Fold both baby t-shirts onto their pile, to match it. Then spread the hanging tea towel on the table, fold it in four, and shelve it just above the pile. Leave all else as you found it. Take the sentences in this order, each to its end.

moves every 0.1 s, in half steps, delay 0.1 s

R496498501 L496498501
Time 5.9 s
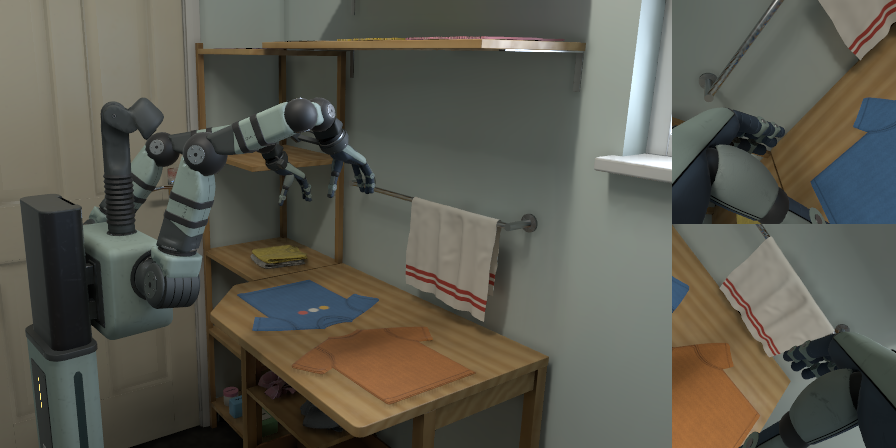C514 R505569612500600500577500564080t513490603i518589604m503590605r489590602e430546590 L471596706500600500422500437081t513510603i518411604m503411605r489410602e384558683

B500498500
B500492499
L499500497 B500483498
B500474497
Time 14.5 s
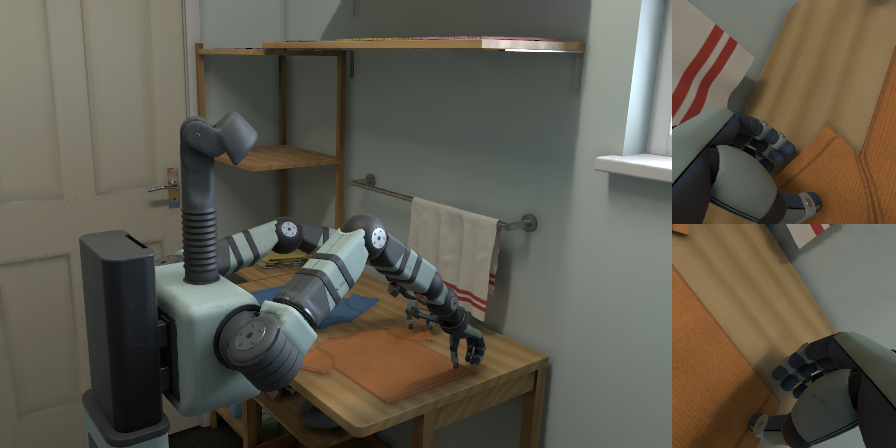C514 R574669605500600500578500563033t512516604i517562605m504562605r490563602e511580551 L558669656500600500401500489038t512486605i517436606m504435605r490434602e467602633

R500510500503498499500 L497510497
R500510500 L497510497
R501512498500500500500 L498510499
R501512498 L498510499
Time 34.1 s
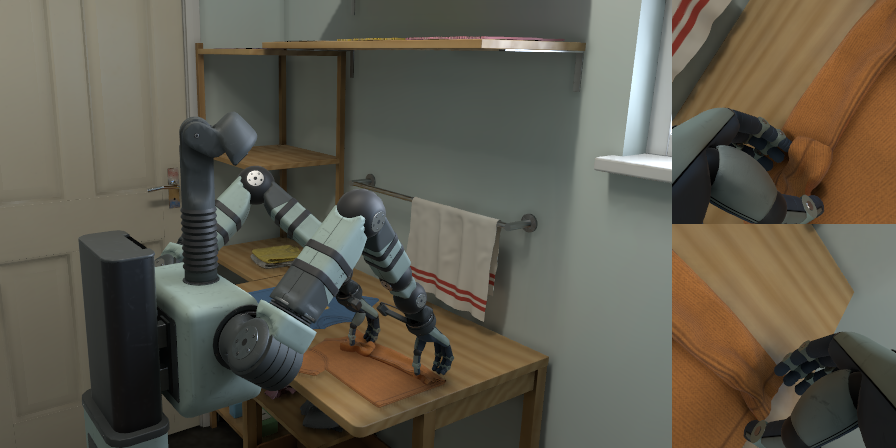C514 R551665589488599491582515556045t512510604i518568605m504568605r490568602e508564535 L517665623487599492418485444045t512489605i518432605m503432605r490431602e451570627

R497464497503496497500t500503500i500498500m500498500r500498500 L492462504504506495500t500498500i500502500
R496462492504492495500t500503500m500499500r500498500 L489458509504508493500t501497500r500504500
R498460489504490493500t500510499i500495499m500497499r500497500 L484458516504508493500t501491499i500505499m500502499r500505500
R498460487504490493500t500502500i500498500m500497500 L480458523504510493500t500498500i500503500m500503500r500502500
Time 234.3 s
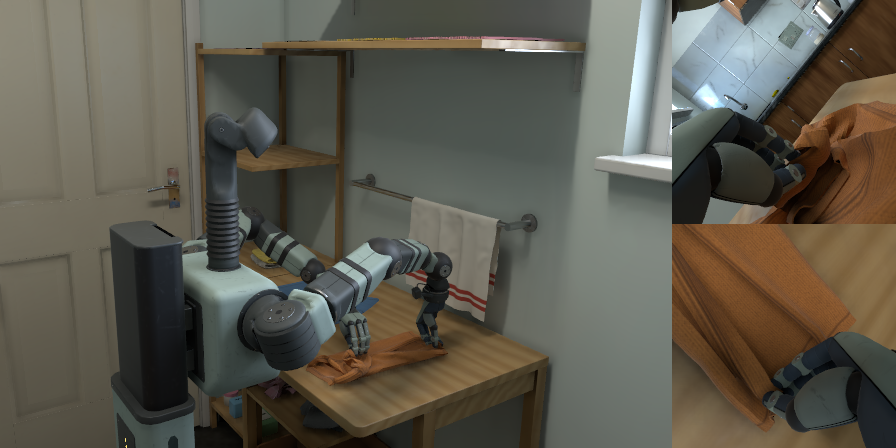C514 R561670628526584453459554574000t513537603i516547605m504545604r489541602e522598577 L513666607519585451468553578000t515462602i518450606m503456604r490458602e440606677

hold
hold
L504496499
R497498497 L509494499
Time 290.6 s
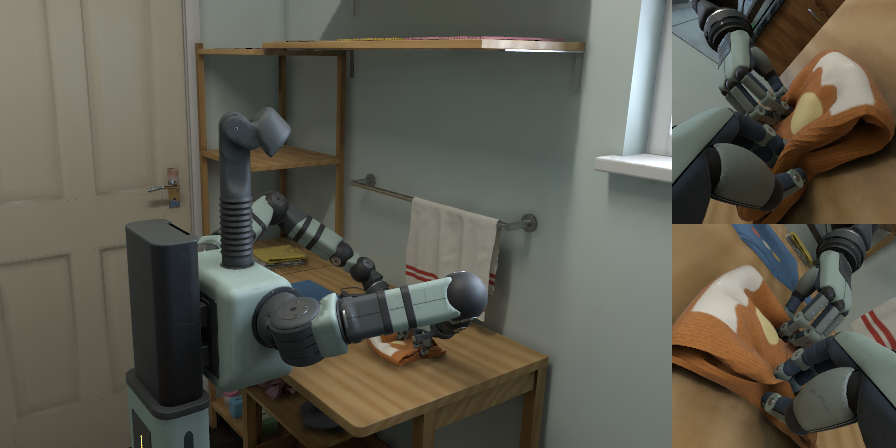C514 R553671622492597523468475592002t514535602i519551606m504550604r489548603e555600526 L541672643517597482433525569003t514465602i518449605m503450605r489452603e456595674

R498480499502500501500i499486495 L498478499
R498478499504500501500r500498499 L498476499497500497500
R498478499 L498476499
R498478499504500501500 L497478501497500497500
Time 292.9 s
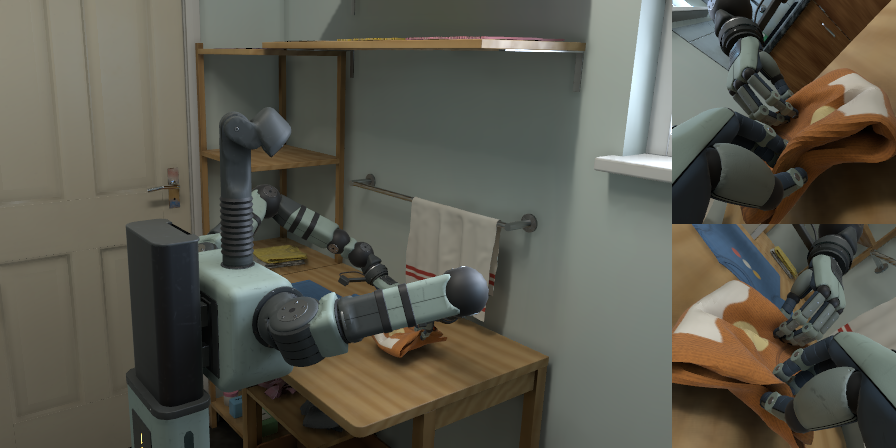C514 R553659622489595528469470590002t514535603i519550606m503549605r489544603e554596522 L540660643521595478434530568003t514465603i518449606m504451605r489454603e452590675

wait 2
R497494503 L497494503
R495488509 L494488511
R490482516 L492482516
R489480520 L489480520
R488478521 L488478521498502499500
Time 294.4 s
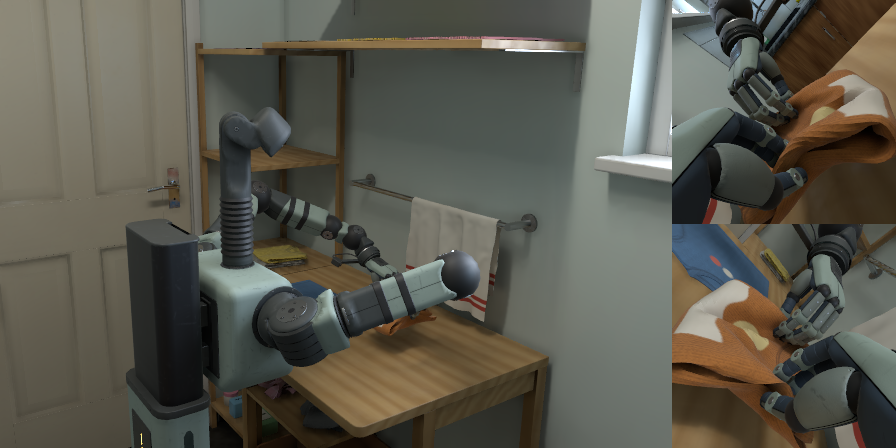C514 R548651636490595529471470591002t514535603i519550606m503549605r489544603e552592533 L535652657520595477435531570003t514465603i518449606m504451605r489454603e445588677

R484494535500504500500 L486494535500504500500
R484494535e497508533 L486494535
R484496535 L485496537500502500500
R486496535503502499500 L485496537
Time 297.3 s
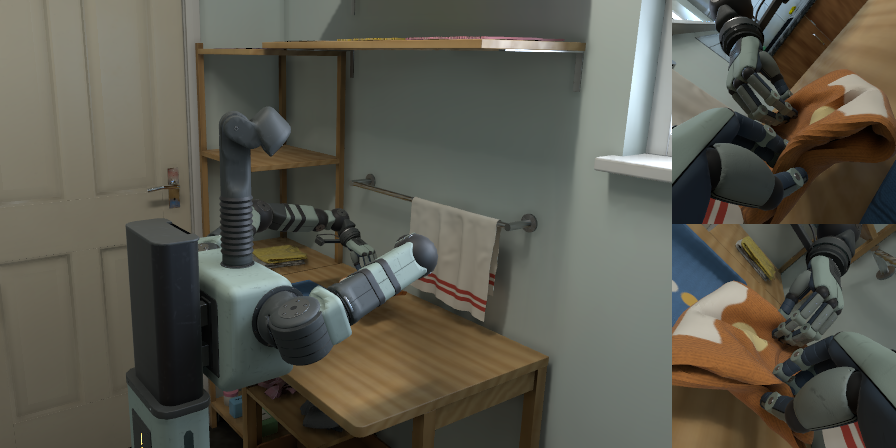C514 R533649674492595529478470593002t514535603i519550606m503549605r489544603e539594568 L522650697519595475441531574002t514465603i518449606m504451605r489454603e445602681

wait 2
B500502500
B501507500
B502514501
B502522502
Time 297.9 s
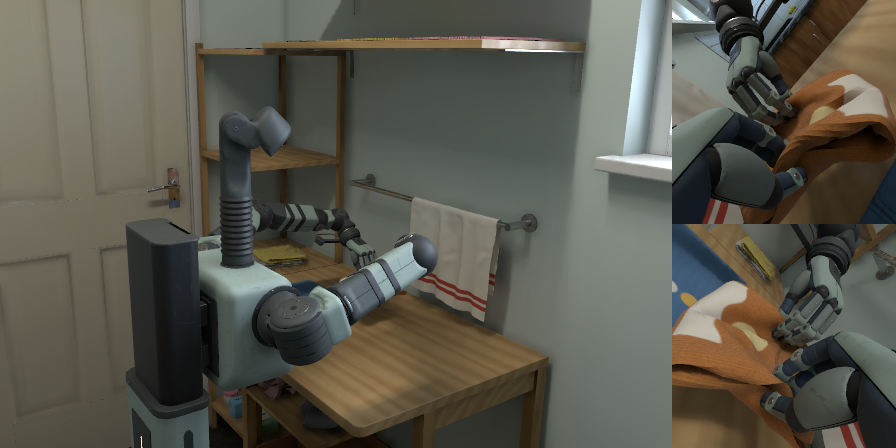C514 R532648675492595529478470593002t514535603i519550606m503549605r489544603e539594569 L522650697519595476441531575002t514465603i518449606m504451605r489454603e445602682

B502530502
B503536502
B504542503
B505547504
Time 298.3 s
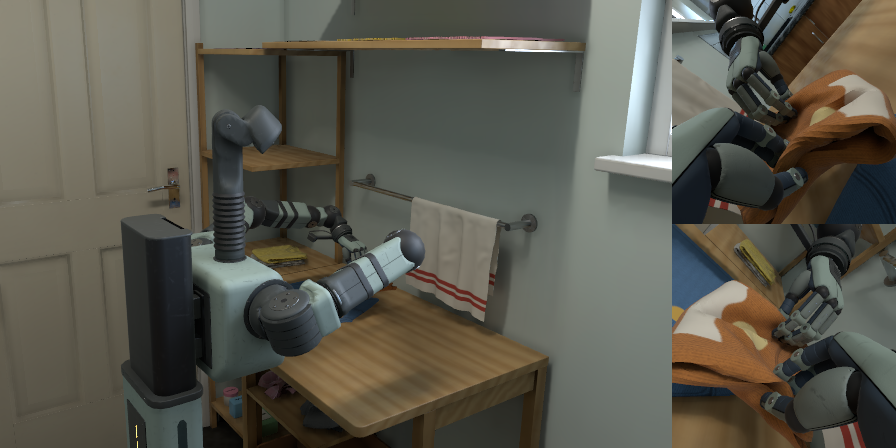C514 R526649686492595529478470593002t514535603i519550606m503549605r489544603e533595580 L515650708519595476440531574002t514465603i518449606m504451605r489454603e438602693

L499498497 B505553504
B505557504
B505561504
B506563504
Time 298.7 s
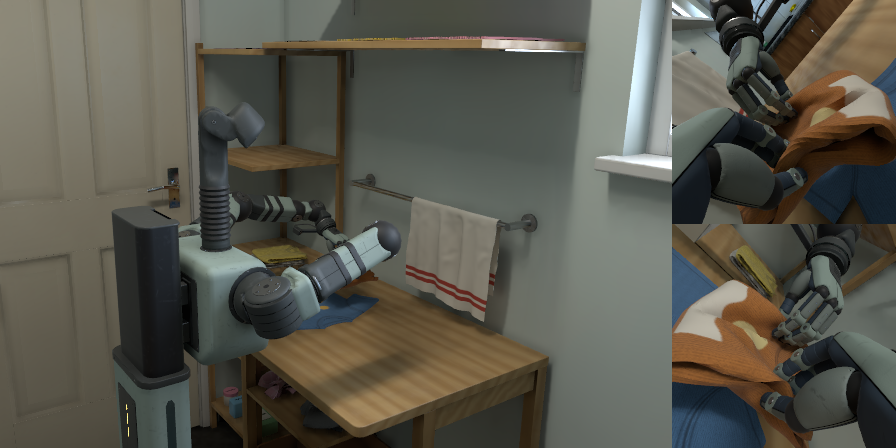C514 R514649706492595529477470592002t514535603i519550606m503549605r489544603e522595600 L503650728519595476440531574002t514465603i518449606m504451605r489454603e426602712

B506566504
R501498498 B506567505
B506567505
B507567505
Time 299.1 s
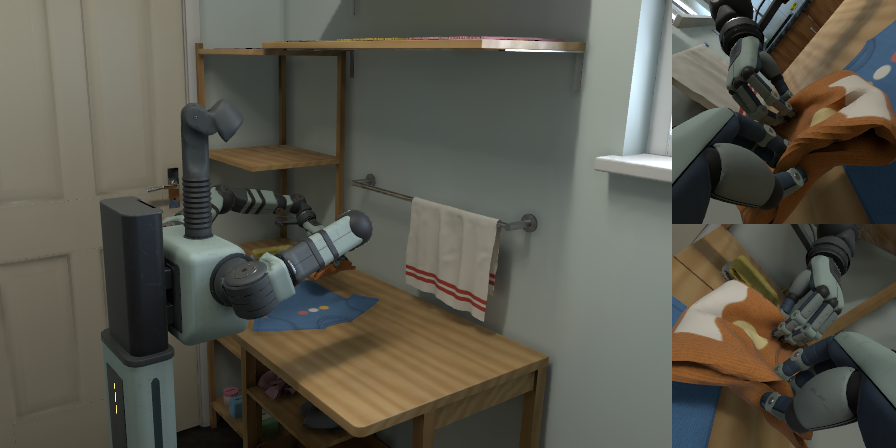C514 R498649731491595529475470592002t514535603i519550606m503549605r489544603e507594625 L487650753519595476439531573002t514465603i518449606m504451605r489454603e410602736

B506566504
B506564504
B506561504
B506558504
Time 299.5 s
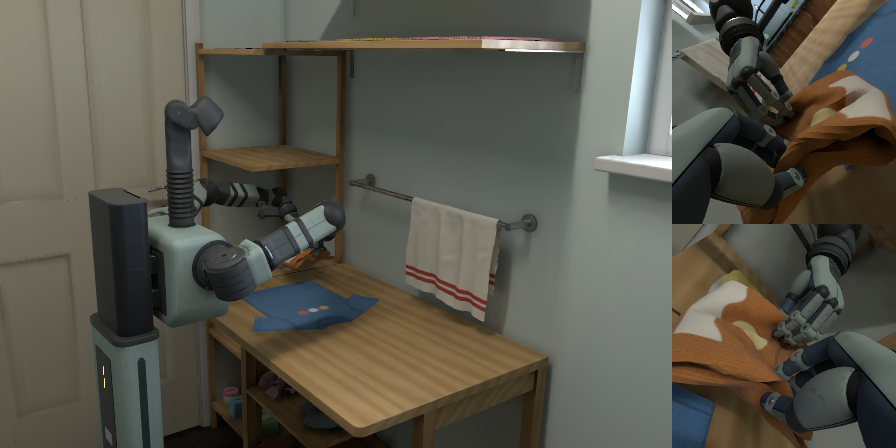C514 R481649757491595529474470592002t514535603i519550606m503549605r489544603e492594651 L470650779520595476438531572003t514465603i518449606m504451605r489454603e393602760

B505553504
B504548503
B504543503
B503537502
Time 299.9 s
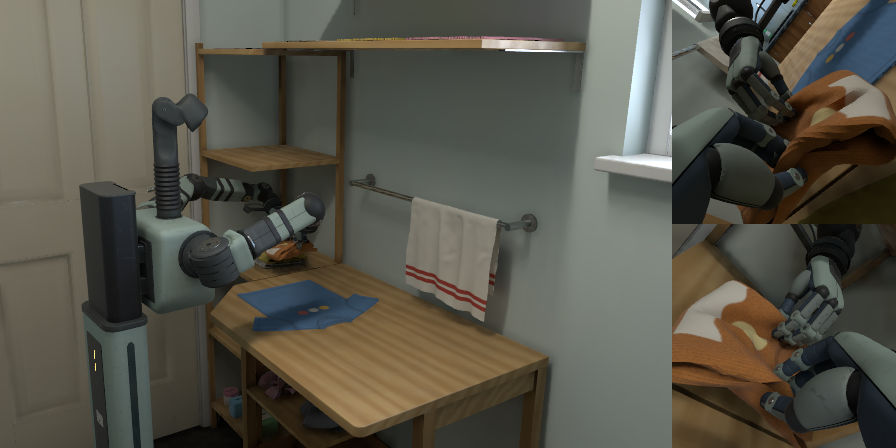C514 R468649777491595529473470592002t514535603i519550606m503549605r489544603e480594671 L456650799520595476437531571003t514465603i518449606m504451605r489454603e380602779

B503530502
B502523502
B502516501
B501508500
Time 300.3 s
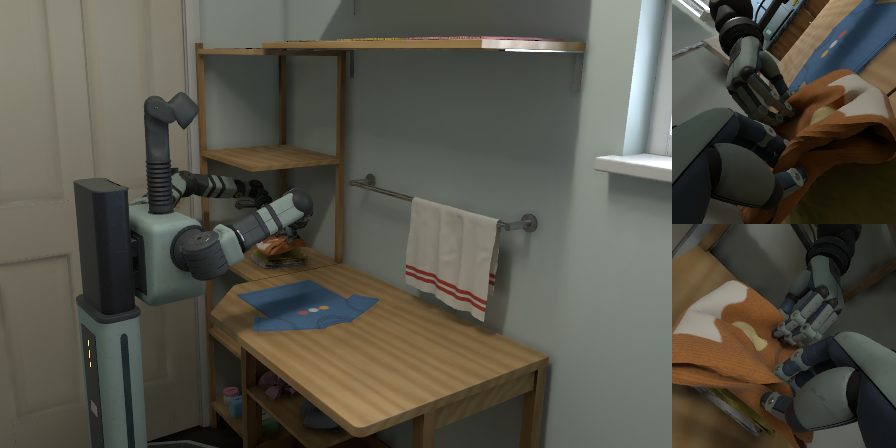C514 R459649789491595529473470591002t514535603i519550606m503549605r489544603e473594683 L448650811520595476437531571003t514465603i518449606m504451605r489454603e372602791

hold
hold
hold
hold
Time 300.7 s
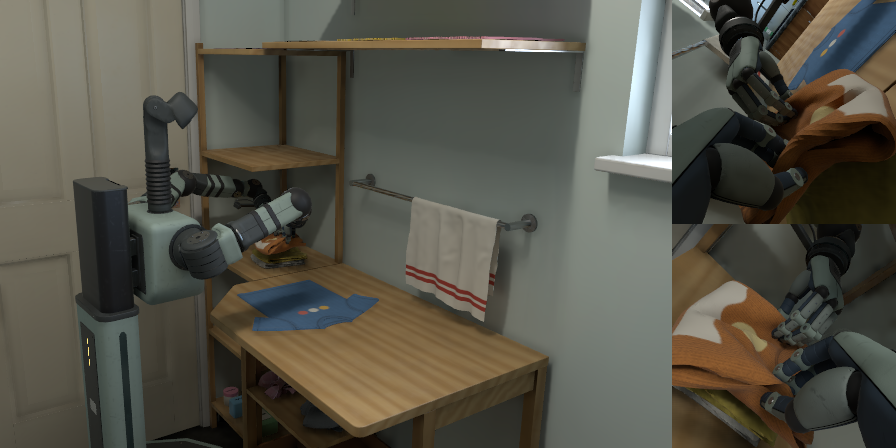C514 R459648791491595529473470591002t514535603i519550606m503549605r489544603e472594685 L447650812520595477436531571003t514465603i518449606m504451605r489454603e371602792

hold
hold
hold
B501503499
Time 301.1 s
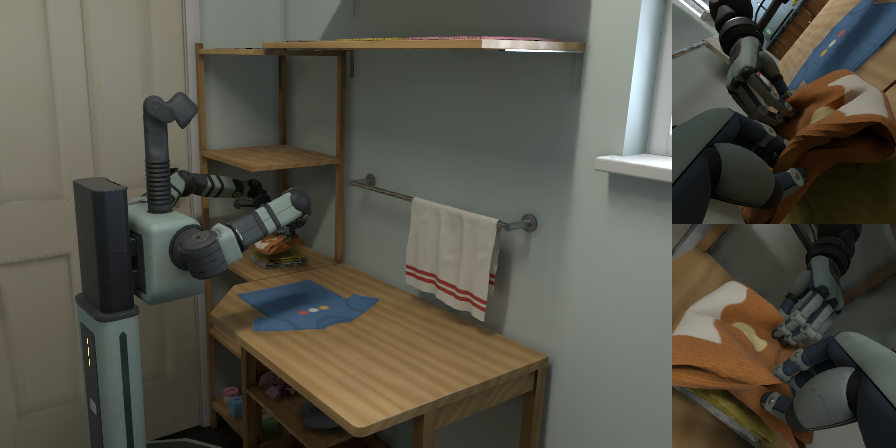C514 R458649791491595529473470591002t514535603i519550606m503549605r489544603e471594685 L447650813520595476437531571003t514465603i518449606m504451605r489454603e371602792

B505512497
B509523495
B510527495
B507519496
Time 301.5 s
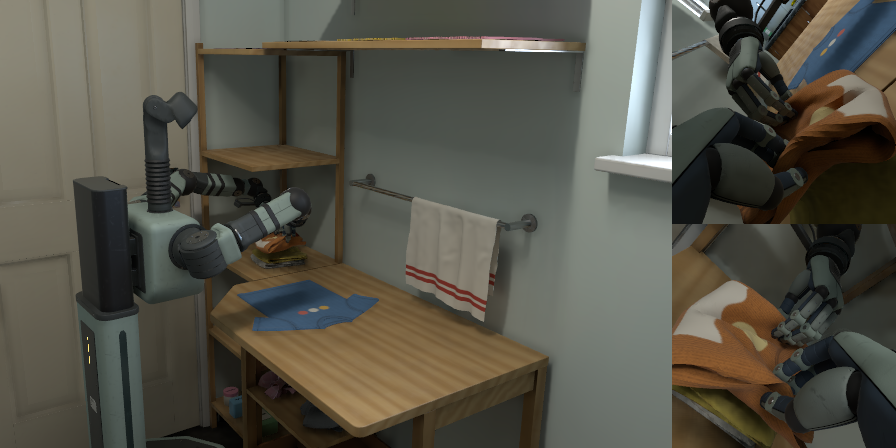C514 R459648792491595529473469591002t514535603i519550606m503549605r489544603e470595689 L447649814520595477437530571003t514465603i518449606m504451605r489454603e370602797

hold
hold
hold
hold
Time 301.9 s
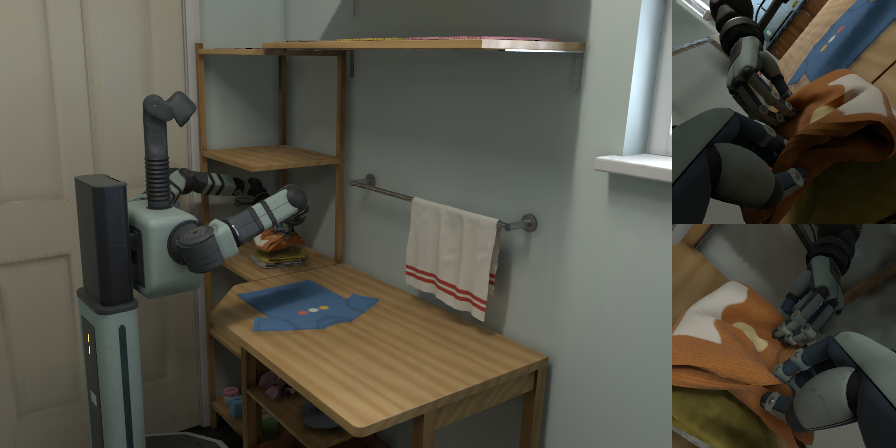C514 R457649799491595529474470592002t514535603i519550606m503549605r489544603e469594693 L446650821520595476438531572003t514465603i518449606m504451605r489454603e369601802

hold
hold
hold
hold
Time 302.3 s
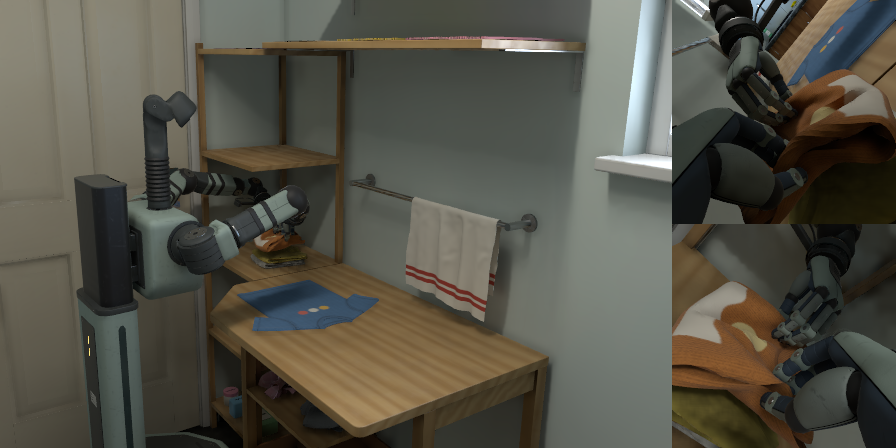C514 R457649800491595529474470592002t514535603i519550606m503549605r489544603e469595694 L446650821520595476438531572003t514465603i518449606m504451605r489454603e370602802

hold
hold
hold
hold
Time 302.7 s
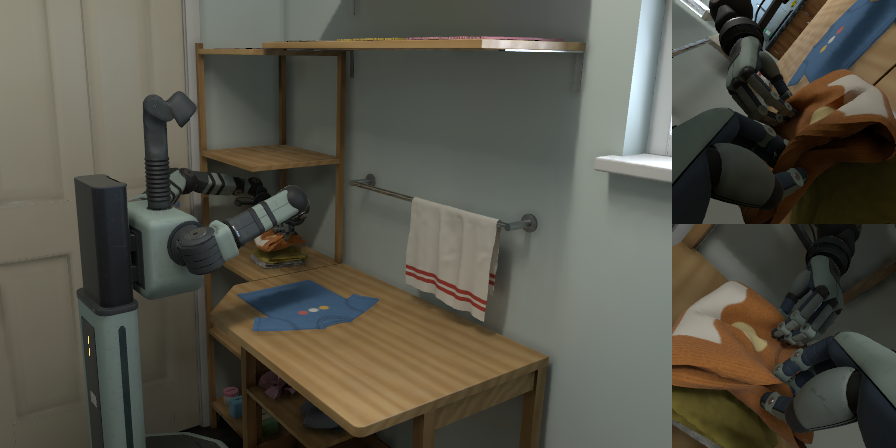C514 R457648799491595529474470592002t514535603i519550606m503549605r489544603e469594693 L446650821520595476438531572003t514465603i518449606m504451605r489454603e369602802

R501500498 L501498498
R501502503 L501500503
R501504504 L501504504
R500506506 L500506506
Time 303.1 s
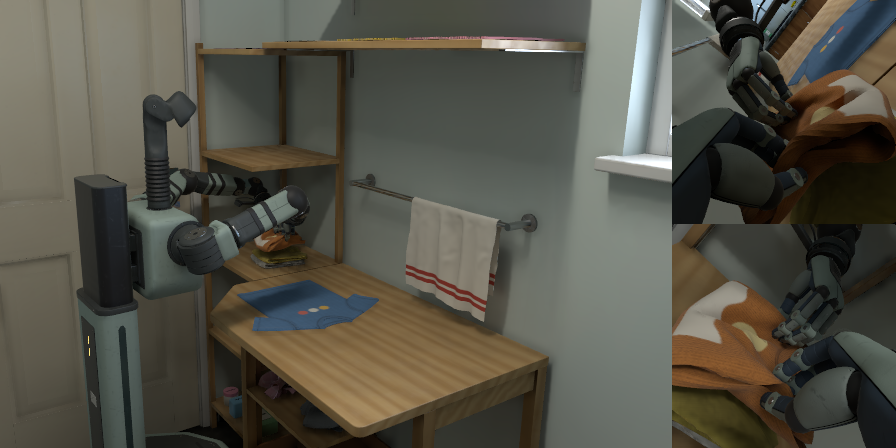C514 R458649800491595529474470592002t514535603i519550606m503549605r489544603e468595694 L446650821520595476438531572003t514465603i518449606m504451605r489454603e370603802

R500506506500502500500 L501506504
R501506504 L502506505500502500500
R501508504 L502508505
R501510504 L501510504
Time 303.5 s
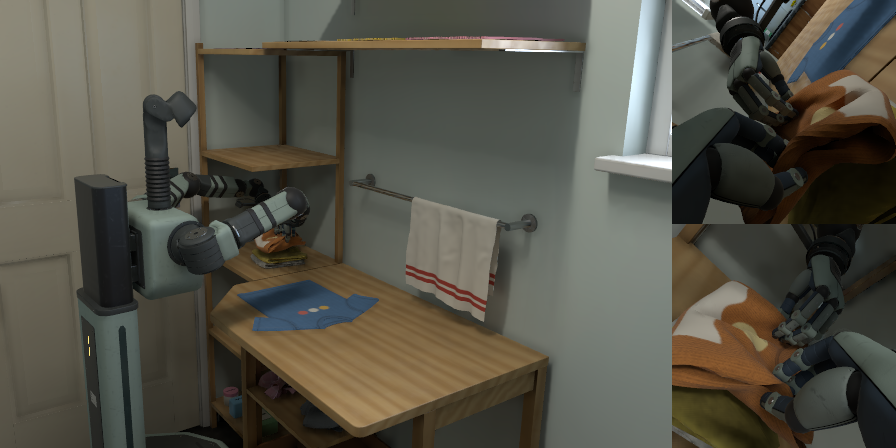C514 R458651801491595529475470592002t514535603i519550606m503549605r489544603e467596696 L447652824520595476438531572003t514465603i518449606m504451605r489454603e373606802

R501510503 L499510502
R500512500 L500512500
R500512500 L501514498
R501514498 L501512498
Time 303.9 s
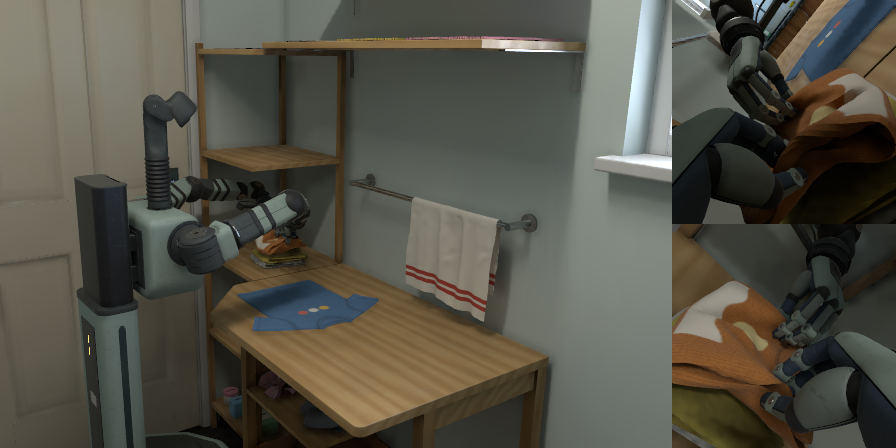C514 R458653803491595529475470592002t514535603i519550606m503549605r489544603e467598697 L447655825519595476438531572003t514465603i518449606m504451605r489454603e375609802

R501514498 L499514496
R501516496 L499514496
R499516497 L499514497
R499516497 L499514497
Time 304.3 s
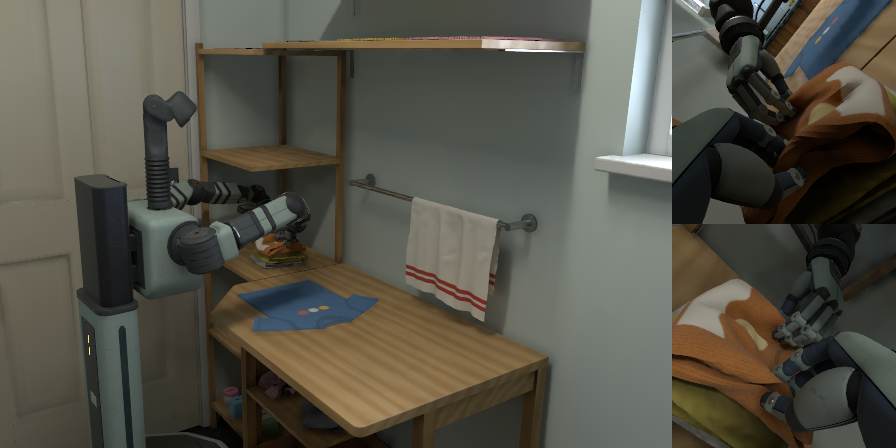C514 R458657803491595529475470592002t514535603i519550606m503549605r489544603e467600698 L447658825519595476438531572003t514465603i518449606m504451605r489454603e376612801

R499514497 L498516495
R499514497 L498514495
R499514497 L498512495
R499512497 L499510496500502500500
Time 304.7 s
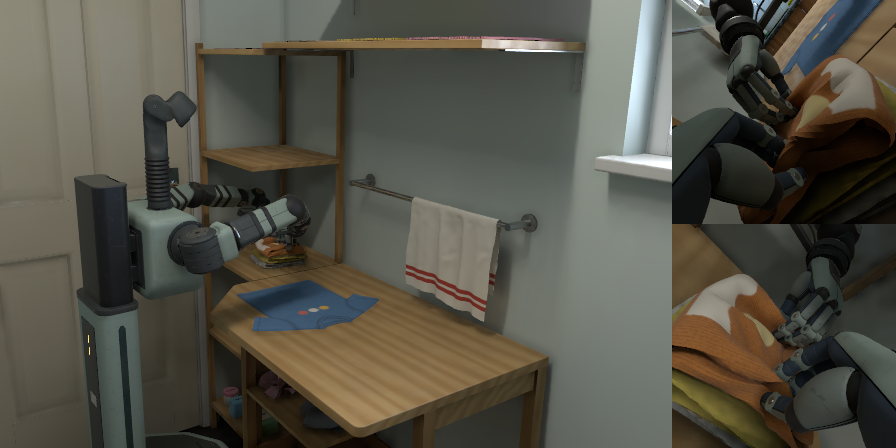C514 R459659803491595529475470592002t514535603i519550606m503549605r489544603e467602698 L448661825519595476438531572002t514465603i518449606m504451605r489454603e377614801

R499508496 L499506496
hold
hold
hold
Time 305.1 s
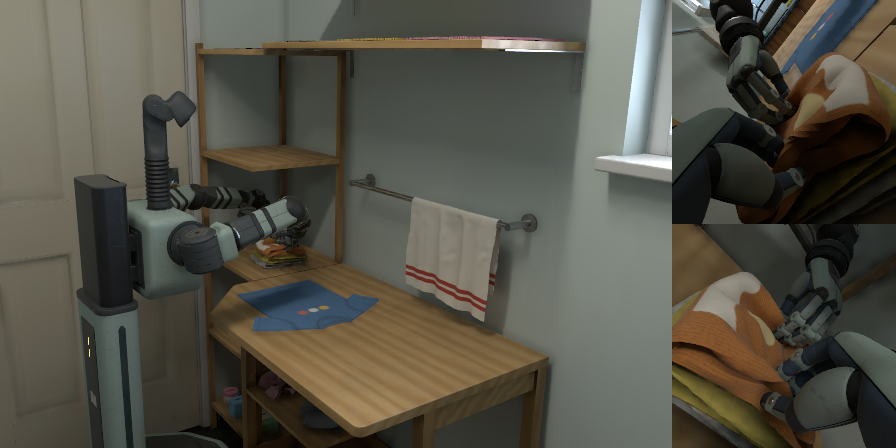C514 R459661803491595529475469592002t514535603i519550606m503549605r489544603e467603698 L447662826520595476439531573002t514465603i518449606m504451605r489454603e378615801

hold
R499506497
Rt501517492 Lt501486495i499513496m500505498
R499506496498500499500t500510496i498490496m501496498r500501500 L498502495502500501500t500489496i499511496m500504498
R499504496496502499500t499498500i498497499m501501500r500505500 L498500495503500503500t500490496
R499502496t499493501i499501499m501502500r500507499 L497498497503500503500t500495498i500507497m500502499r500499500
R499502496496500499500t499493501m500502500r500506499 L499498497503500503500t499503501i500502499m499499500r500496500
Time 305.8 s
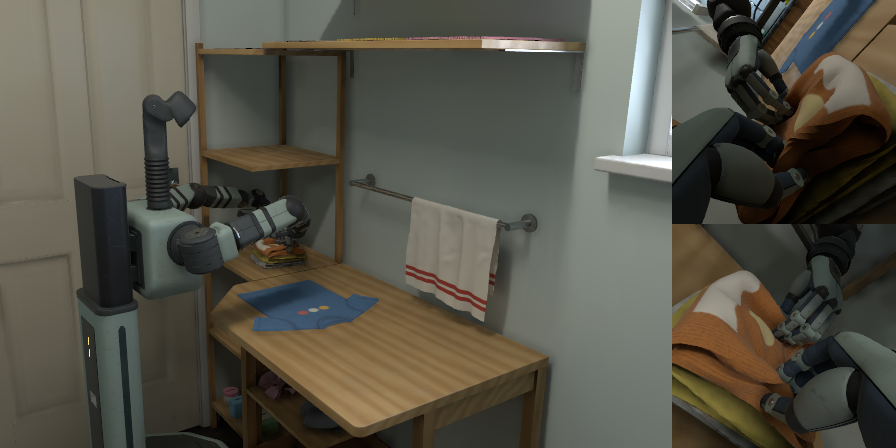C514 R459661803492596528476471592004t513533603i518550606m503549605r489547603e467603699 L447662826519596477439530573003t514466603i517449606m504451605r489454603e378614801

R500500494496500499500t500490501i500504499m500505500r500506500 L497498497t499509501i500497499m499496500r500492499
R500498494496500499500t500493501i500502500r500503500 L497498497504500501500i500499500m499497500r500494499
R500498494496500499500t500493500i499505500m500507500r500505500 L496498499504500501500t499510500i500495500m500494500r500493500
R500498494496500499500t500498500r500503500 L496496499505500504500t499504500i501498500m500497500r500497500
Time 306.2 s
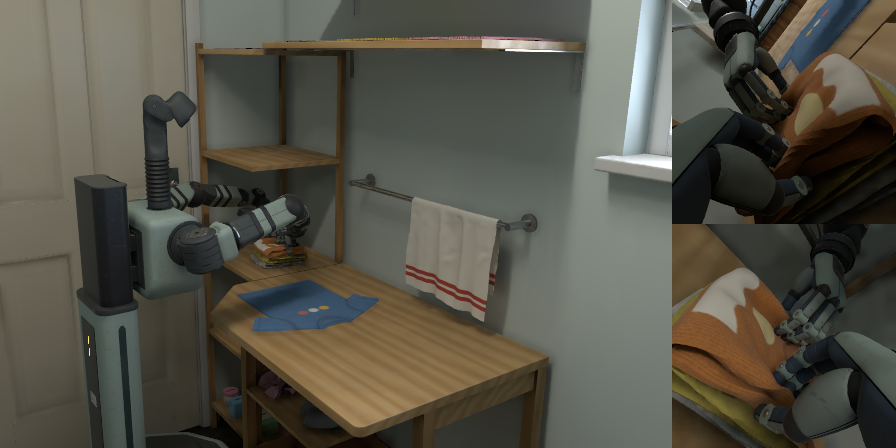C514 R459661802493596526475473593017t512524605i518554605m503554605r489553602e466602699 L447662826518596479438527574013t513473604i517447605m503448605r489448602e377613801

R500498494494500498500t500497500i499507500m500508501r500506500 L496496499t500504500i501495500m500494500r500495500
R501496492i500505500r500503500 L496496499503500503500m500497500r500497500
R501496492496500499500t500495500i500507500m500508500r500505500 L494498498505500504500t500505500i500493500m500495500r500495500
R503496492496500499500t500497500i501503500m500505500 L494496498505500504500t500503500i500495500m500498500r500497500
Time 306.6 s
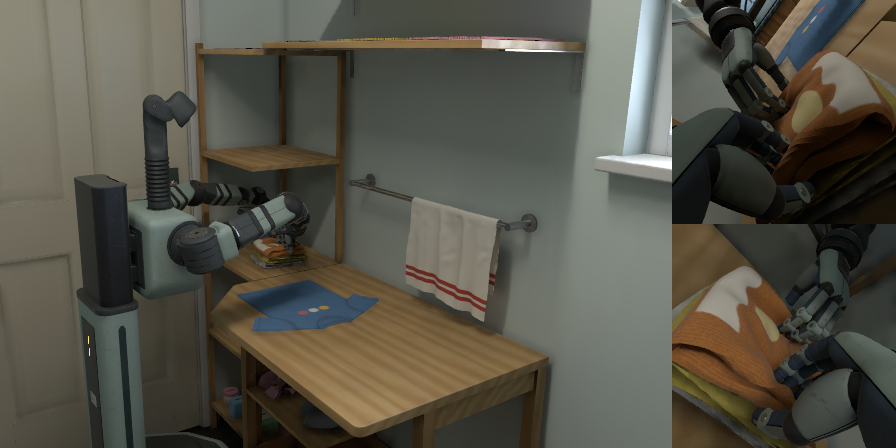C514 R459661801494597523475476594027t512521604i517560605m503561605r489558602e466600699 L446662827515597481438524574023t513478604i518442605m503442605r489443602e378612801

R500496494494500498500t500495500i501503500m500505500r500505500 L494494498503500503500t500505500i500493499m500496500r500495500
R500494494m500501500r500504500 L496494499503500503500t500505500i500493499m500496500r500495500
R500492494496500499500m500499500 L496494499505500504500i500497500
R502490494496500499500m500498500 L497492497i499500500
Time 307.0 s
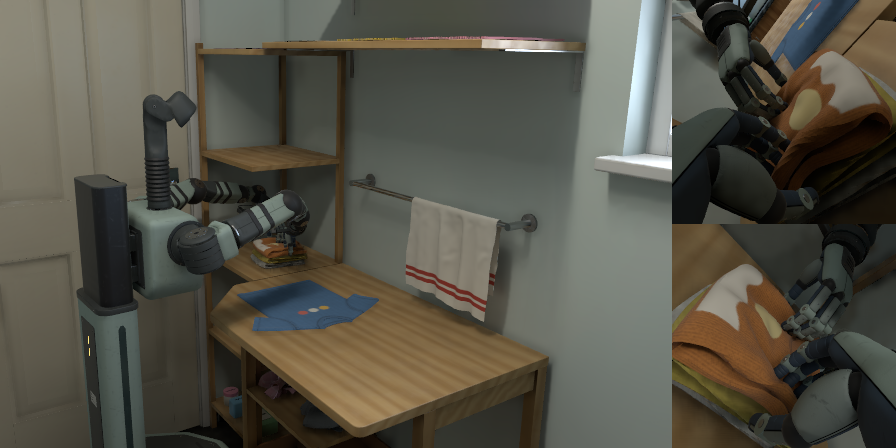C514 R459660801495598520475479595036t512516604i518564605m503566605r489563602e465599699 L446661828513598484437521575033t512482604i518436605m503438605r489438602e378610801

R500488494496500499500 L497486497504500501500i500502501
R500486494496500499500 L496484499506500502500
R499484496494500498500 L497482497505500504500
R499480496 L498480495503500503500i500501500
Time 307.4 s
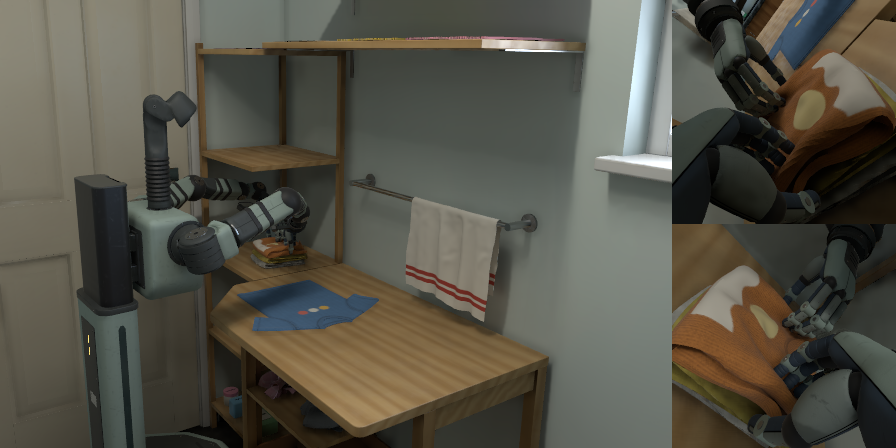C514 R459658800495598517475483595036t512515604i518564605m503564605r489564602e464597700 L445659828511598487437517575036t512485604i518436605m503437605r489436602e377607800

R498478495498500499500 L496480494
R496478494 L494478494
R492476493498500499500 L492474491502500501500
R490472492 L491472489
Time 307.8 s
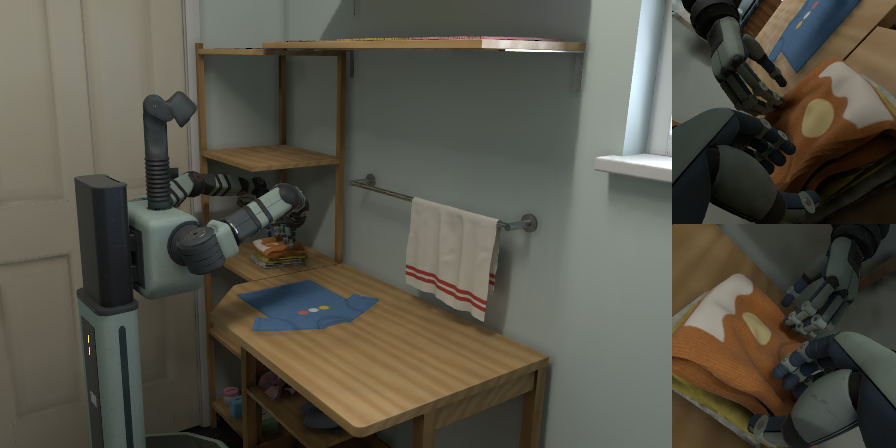C514 R459654799496599514474485595036t512515604i518564605m503564605r489564602e462594700 L445655828510599488436515576036t512485604i518436605m503437605r489436602e377604800

R488468492 L489468488502500501500
R488466492 L486466487
R487466489 L486464485
R486470491498500499500 L488470485
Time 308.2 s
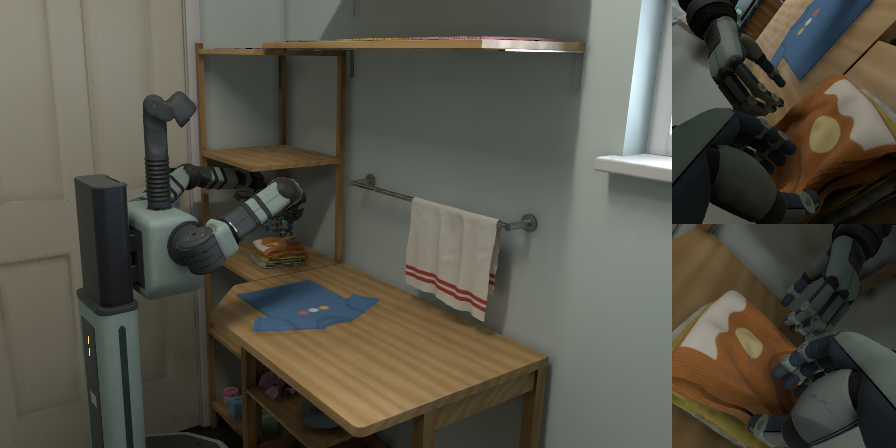C514 R456647798496599514474486596036t512515604i518564605m503564605r489564602e461590699 L442648826509599489436514576036t512485604i518436605m503437605r489436602e373597800

R492482493 L493482489
L498494495501500503500
hold
L501498496500500500500
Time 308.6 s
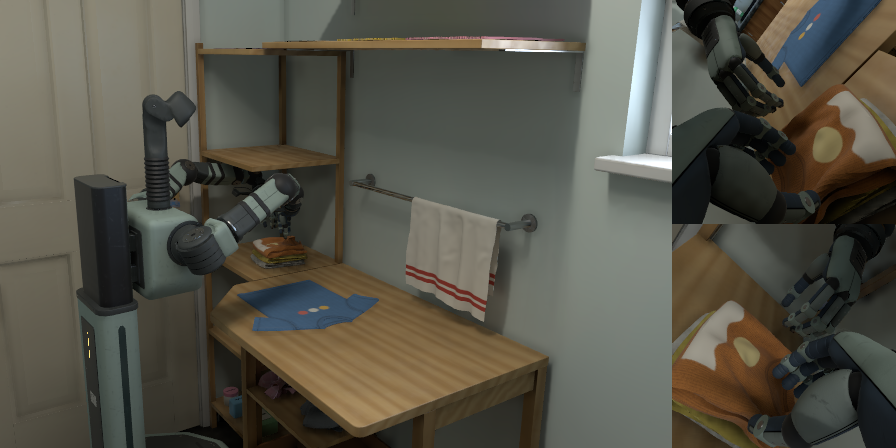C514 R455644797497599513474487596036t512515604i518564605m503564605r489564602e461587698 L441646825509599490436513576036t512485604i518436605m503437605r489436602e371594799

hold
R499498497
hold
hold
L499496496
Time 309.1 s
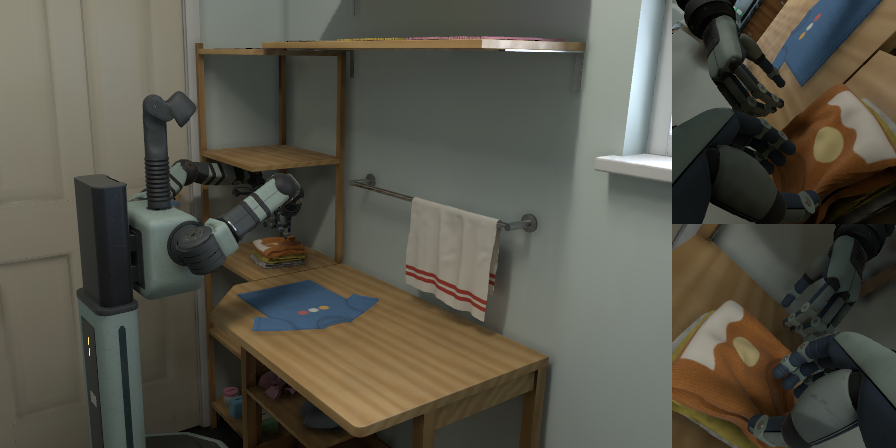C514 R455644797497599513474487596036t512515604i518564605m503564605r489564602e460587698 L441645825509599489436514576036t512485604i518436605m503437605r489436602e371594799

R499496496e499516502 Le504510499
Re497522501 Le503518497
Re493522502 Le505526498
R501496498e489522502 Le506530496
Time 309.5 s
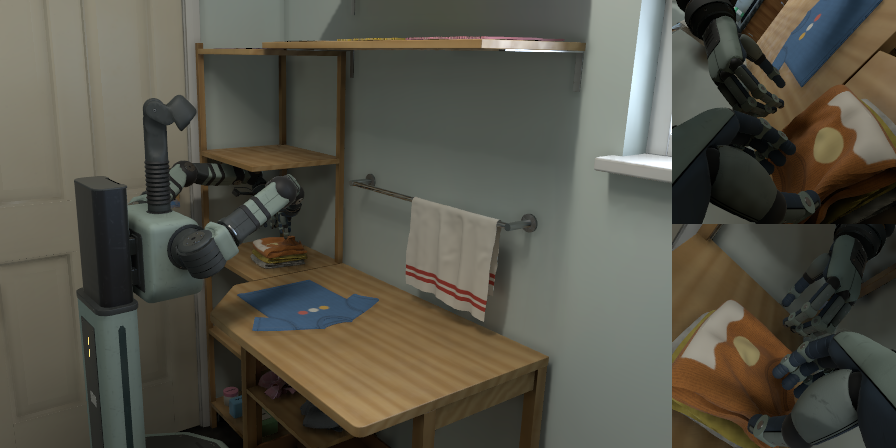C514 R455644797497599513474487596036t512515604i518564605m503564605r489564602e461589697 L441645825509599489436514576036t512485604i518436605m503437605r489436602e371595799

Re489524502 Le506532496
R499498497e489526502 Le508532496
Re490524503 Le508530496
Re490522503 Le508528496
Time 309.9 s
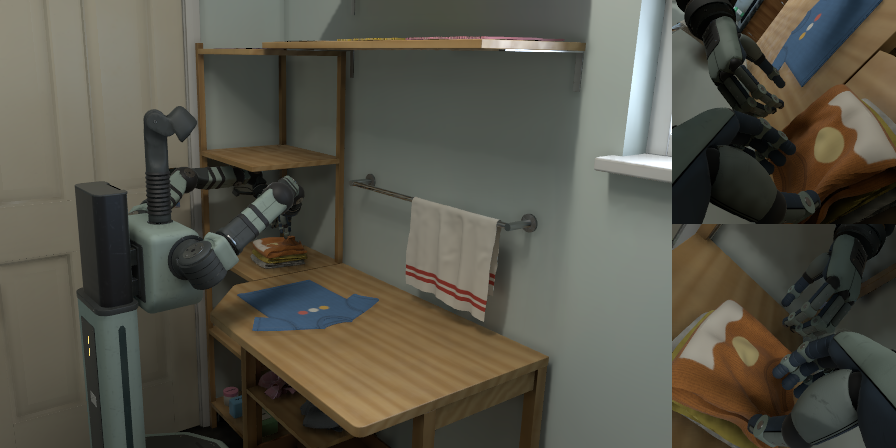C514 R455644797497599513474487596036t512515604i518564605m503564605r489564602e459593697 L441645825509599489436514576036t512485604i518436605m503437605r489436602e371600798

Re492518504 L499500497e507524498
Le507518498
hold
hold
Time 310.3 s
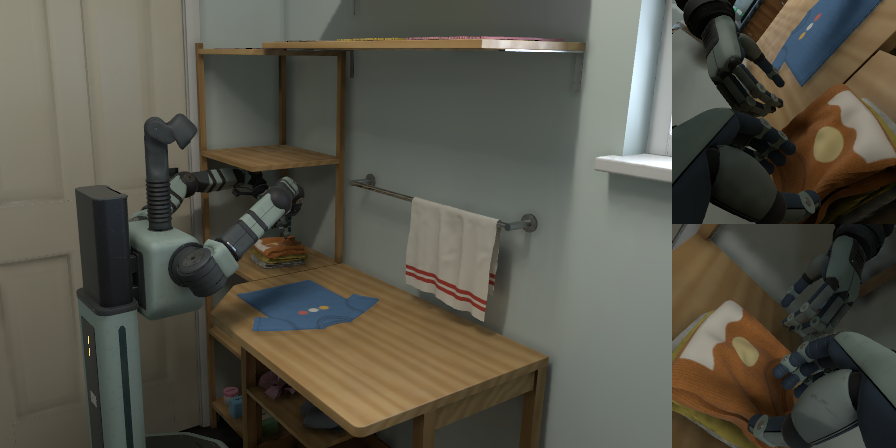C514 R455644797497599513474487596036t512515604i518564605m503564605r489564602e457596697 L441645825509599489436514576036t512485604i518436605m503437605r489436602e371604798

hold
hold
hold
B499499493
B496497481
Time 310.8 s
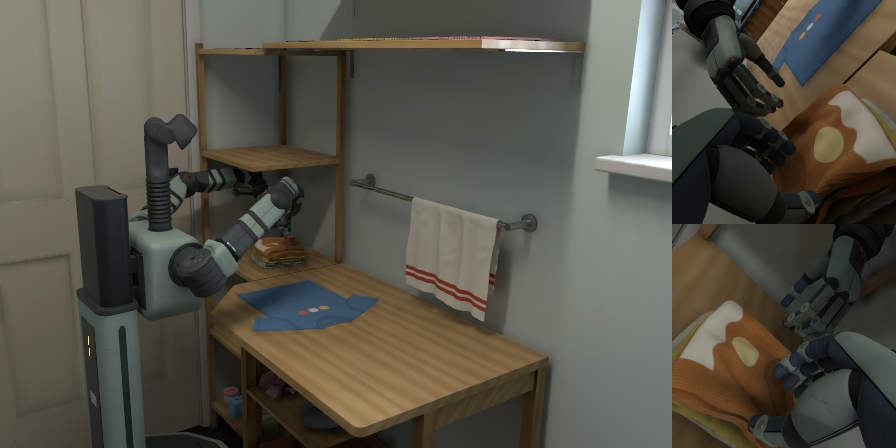C514 R455644797497599513474487596036t512515604i518564605m503564605r489564602e457596697 L441645825509599489436514576036t512485604i518436605m503437605r489436602e371604797

B493495466
B490494453
B488492441
L498498495 B487491433
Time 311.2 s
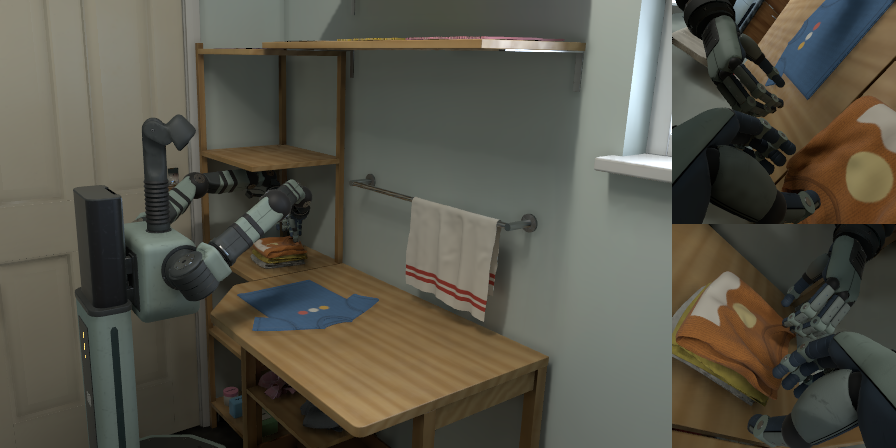C514 R467644783498599513485487598036t512515604i518564605m503564605r489564602e458596686 L456645812508599488445514582036t512485604i518436605m503437605r489436602e381604794

R499500497 B486490428
B485490425
B485490426
B486491430
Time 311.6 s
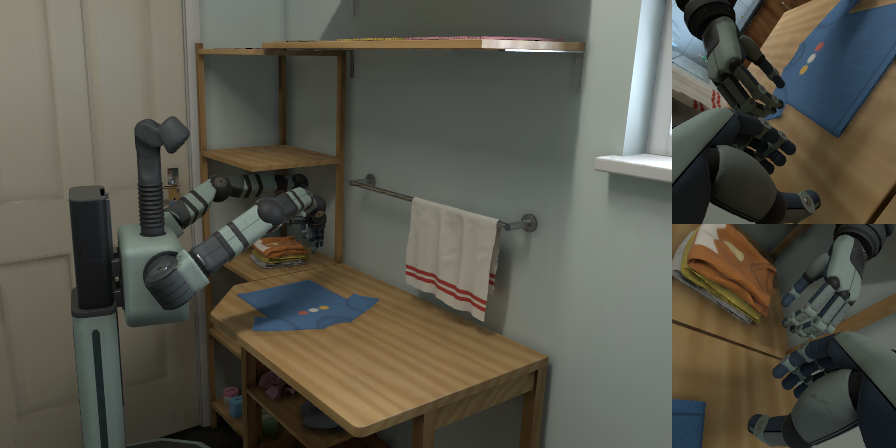C514 R484644753501599513506487599036t512515604i518564605m503564605r489564602e454596661 L480645783505599487464514592036t512485604i518436605m503437605r489436602e402604782

B487492438
B489493448
B492495460
B495497474
